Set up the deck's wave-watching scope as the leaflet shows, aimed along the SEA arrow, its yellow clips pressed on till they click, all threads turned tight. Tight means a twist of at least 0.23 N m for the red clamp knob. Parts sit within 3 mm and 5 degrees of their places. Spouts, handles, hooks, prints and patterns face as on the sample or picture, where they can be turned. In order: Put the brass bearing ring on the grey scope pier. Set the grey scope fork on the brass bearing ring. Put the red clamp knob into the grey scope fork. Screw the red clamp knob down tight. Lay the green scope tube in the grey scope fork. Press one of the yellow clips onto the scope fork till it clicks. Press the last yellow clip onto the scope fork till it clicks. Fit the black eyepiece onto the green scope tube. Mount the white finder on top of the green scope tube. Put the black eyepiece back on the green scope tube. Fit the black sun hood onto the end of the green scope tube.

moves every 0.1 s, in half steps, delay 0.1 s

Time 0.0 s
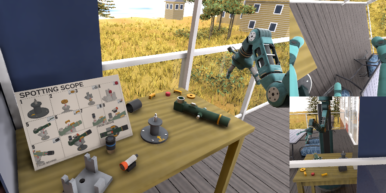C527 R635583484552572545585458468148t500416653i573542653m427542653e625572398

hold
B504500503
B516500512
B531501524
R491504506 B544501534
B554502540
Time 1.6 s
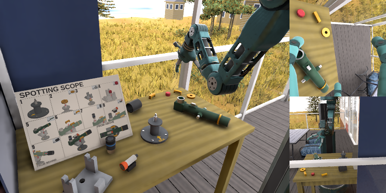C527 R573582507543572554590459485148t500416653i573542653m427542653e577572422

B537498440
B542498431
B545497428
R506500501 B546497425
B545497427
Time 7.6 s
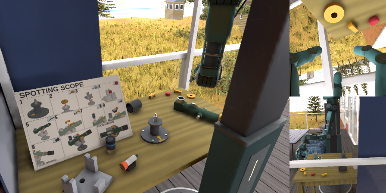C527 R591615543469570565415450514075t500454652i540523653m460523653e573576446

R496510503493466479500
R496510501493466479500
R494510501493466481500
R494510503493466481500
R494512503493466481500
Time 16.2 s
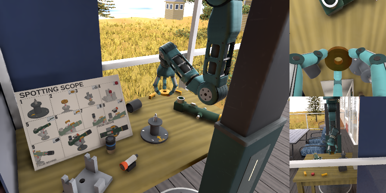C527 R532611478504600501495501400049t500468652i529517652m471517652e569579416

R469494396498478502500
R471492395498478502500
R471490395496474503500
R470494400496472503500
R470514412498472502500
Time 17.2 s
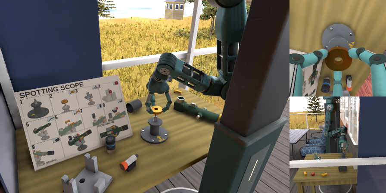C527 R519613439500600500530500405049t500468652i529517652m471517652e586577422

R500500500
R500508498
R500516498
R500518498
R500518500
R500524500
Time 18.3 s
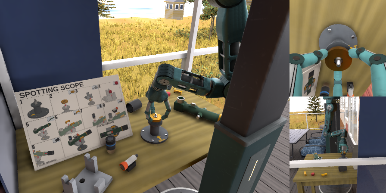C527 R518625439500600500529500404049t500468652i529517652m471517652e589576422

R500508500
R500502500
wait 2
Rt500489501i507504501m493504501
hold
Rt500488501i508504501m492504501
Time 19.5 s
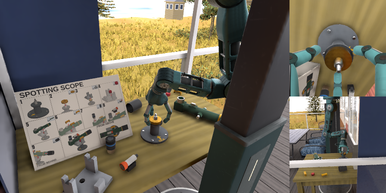C527 R518627439500600500530500404079t500451652i541524653m459524653e589576422

hold
R500464500t500498500i502501499m498501499
R497432496500498500500t500492500i507504499m493504499
R478432477500490500500t500487500i512507500m489507500
R457456456498480500500t500483500i515509500m485508500
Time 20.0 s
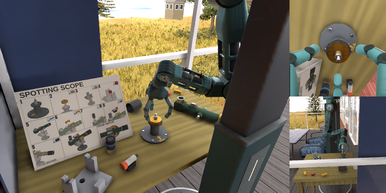C527 R517617437500600500532500405094t500444653i548528653m452528652e586577423

R437482437496474501500t500483500i516509500m484509500
R429500426498472502500t500483500i516509500m484509500
R428506420498472502500t500485500i515509499m484509499
R430506418498472502500
R430506418498474502500t500492500i505503500m495503500
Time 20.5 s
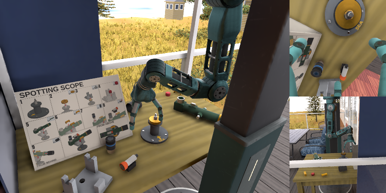C527 R499615418499600499555500416148t500419653i571541652m428541652e569580423

R432504420500476502500t500496499
R432502418500476502500t500499500
R430502418500478502500
R430504418500478502500
R432506418498476500500
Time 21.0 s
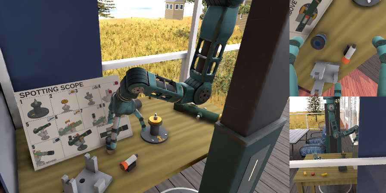C527 R480616396498600500571501430148t500416653i573542653m427542653e550578414

R436508415498474500500
R437508413500474498500
R441510410500474498500
R447516411500474498500
R457534422500474500500
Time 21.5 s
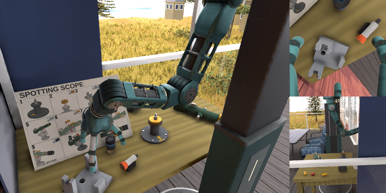C527 R464619373501600500586499449148t500416653i573542653m427542653e533571401

R469546436500478500500
R484536464500488500500
hold
hold
hold
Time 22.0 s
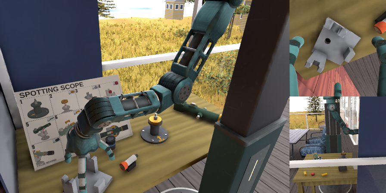C527 R460626364501600500591499458148t500416653i573542653m427542653e528567395

hold
R498536500
R498568500500502502500
R498572502
R500560500
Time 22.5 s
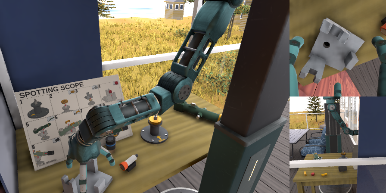C527 R459637364500600500590500457148t500416653i573542653m427542653e528567395

R500554500
R500552500
R500532500
hold
hold
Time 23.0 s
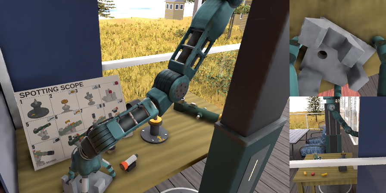C527 R459647364500600500590500457148t500416653i573542653m427542653e525564393

hold
hold
Rt500503500i497499500m502499500
Rt500508500i493496500m507496500
Rt500511500i490494500m510494500
Rt500510499i491495499m509495499
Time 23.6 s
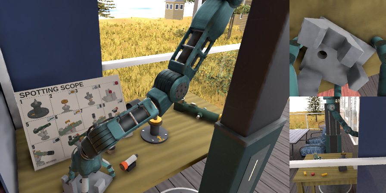C527 R459647364500600500590500457141t500422653i568539653m431540653e525564393

Rt500508500i502501500m498501500
Rt500506500
R500498500t500507503i479488504m522487504
Rt500523503i458475500m543475501
Rt500536500i443467492m557467493
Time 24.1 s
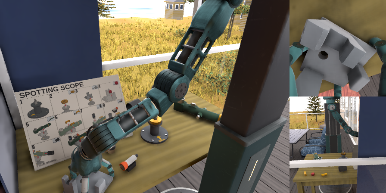C527 R459647364500600500590500457132t500431654i566538653m433538653e525564393

hold
Ri445468492
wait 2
Ri445468492
hold
R500498500
R498482500
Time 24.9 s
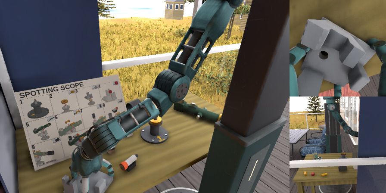C527 R459647364499600501590501457129t500433655i565538653m434538653e525565393

R498462500
R496448499
R500442500
R502460502
hold
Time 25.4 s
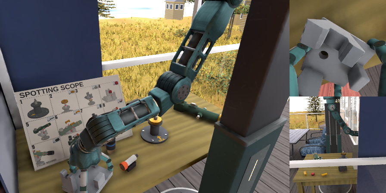C527 R459637364500600500591500457129t500433655i565538653m434538653e528567395

Ri445467492m556467492
hold
hold
hold
R515458518500504502500
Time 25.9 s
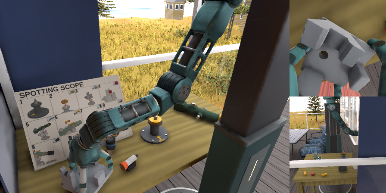C527 R459637364500600500590500457129t500433655i565538653m434538653e528567395

R533424539500510502500
R550424559500516502500
R562442573500518500500
R570452580502518500500
R568458580502518500500t500533498i445467492m556466492
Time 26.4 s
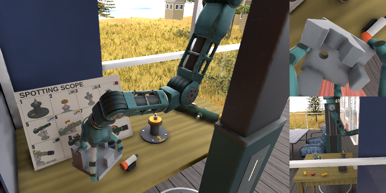C527 R468624375499600500586501449129t500433655i565538653m434538653e538574403

R570464580502518500500i445467492m556466492
R572466580502516500500i445466492m556466492
R573466579500514500500i445466492m556466492
R573468579500514500500i445466492m556466492
R573470579500516500500i445466492m556466492
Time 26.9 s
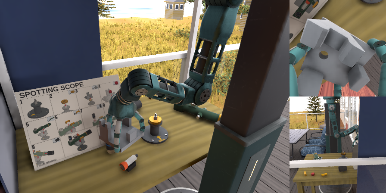C527 R487614396499600500577501436129t500433655i565538653m434538653e555579416

R575474579502516500500i445466492m556466492
R575478579502516500500i445466492m556466492
R575482579502516500500i445466492m556466492
R577486577502518500500i445466492m556466492
R579494574502520500500i445466492m556466492
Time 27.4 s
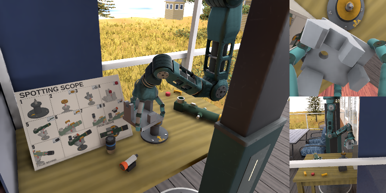C527 R507609417498600500567501426129t500433655i565538653m434538653e575579426

R571514566502520500500t500532498i445466492m556466492
R559530551502518500500i445466492m556466492
R535524529i444466492m556466492
R511506508502504500500i444466492m556466492
Ri444466492m556465492
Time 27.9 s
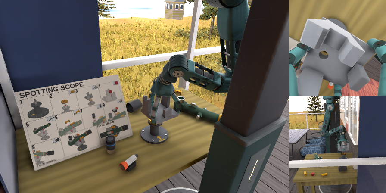C527 R523613432499600501555501416129t500433655i565538653m434538653e596573427

Ri444466491m556465492
R500496500i444466491m556465492
Ri444465491m556465492
R502500500i444465492m556465492
R502506500i444465491m556465492
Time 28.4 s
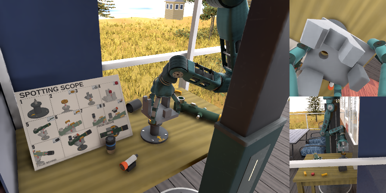C527 R523613432499600501554502416129t500433655i565538653m434538653e596573428

R500512500i444465491m556465492
R500514500i444465491m556465492
R500520500i444465491m556465492
R502530500i444465491m556465492
R502530500i444465491m556465492
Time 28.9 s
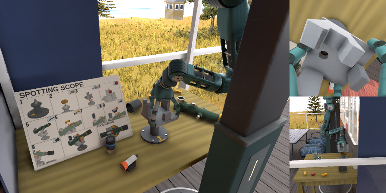C527 R523619432499600501554502416129t500433655i565538653m434538653e598573428

R502522500i444465491m556465492
R500512502i444465491m556465492
Ri444465491m556465492
Ri444465491m556465492
R502498500i444465491m556464492
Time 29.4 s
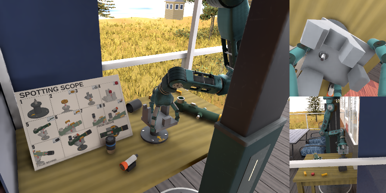C527 R523624432499600502554502416129t500433655i565538653m434538653e598573428

Ri444465491m556464492
Ri444465491m556464492
Ri444465491m556464491
Ri444465491m556464491
Ri444464491m556464491
Ri444464491m556464491
Ri444464491m556464491
Rt500503502i478486504m522486504
Rt500495500i509505498m491505498
